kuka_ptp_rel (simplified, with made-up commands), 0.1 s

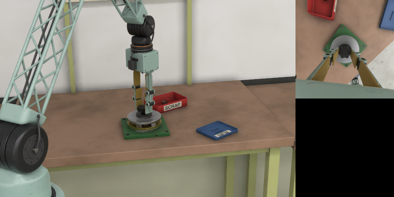R joints -1 33 106 0 41 22, 762 17 107, 0 0 -100, -35 -94 0, 53. Torso joints 226. Base. Camera -859 -988 871, 80 48 -36, 51 -86 -3

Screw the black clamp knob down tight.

PTP_REL {A1 -0.01, A2 0.00, A3 0.01, A4 0.00, A5 0.00, A6 8.97}
GRIP(47.6)
